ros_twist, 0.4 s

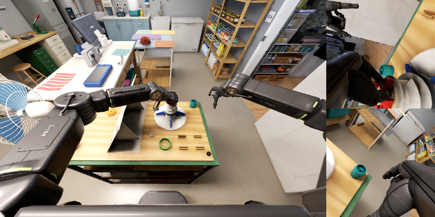R 575 -280 232, 0 0 -100, 100 0 0, 61, tips 13 -11 103, 12 89 104, 6 37 62, -8 34 56, -18 32 50. L 605 -57 178, 46 -3 -89, -3 100 -4, 2, tips 13 -28 105, 13 -49 106, 6 -37 56, -9 -36 49, -18 -34 45. Base. Head 0 49. Camera 133 -2 667, 66 0 -75, 0 -100 0

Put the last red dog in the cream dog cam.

right_twist: {linear: {x: 0.000, y: 0.000, z: 0.000}, angular: {x: 0.00, y: 0.00, z: 0.00}}
right_gripper: {position: 0.061}
right_thumb: {thumb_x: 0.000, thumb_y: 0.000, thumb_z: 0.000}
right_index: {index_x: 0.000, index_y: 0.000, index_z: 0.000}
right_middle: {middle_x: 0.000, middle_y: 0.000, middle_z: 0.000}
right_ring: {ring_x: 0.000, ring_y: 0.000, ring_z: 0.000}
right_little: {little_x: 0.000, little_y: 0.000, little_z: 0.000}
left_twist: {linear: {x: 0.000, y: 0.000, z: 0.000}, angular: {x: 0.00, y: 0.00, z: 0.00}}
left_gripper: {position: 0.003}
left_thumb: {thumb_x: -0.003, thumb_y: 0.024, thumb_z: 0.007}
left_index: {index_x: -0.004, index_y: -0.025, index_z: 0.007}
left_middle: {middle_x: 0.000, middle_y: 0.000, middle_z: 0.000}
left_ring: {ring_x: 0.000, ring_y: 0.000, ring_z: 0.000}
left_little: {little_x: 0.000, little_y: 0.000, little_z: 0.000}
cmd_vel: {linear: {x: 0.000, y: 0.000}, angular: {z: 0.000}}
head: {pan: 0.00, tilt: 0.00}
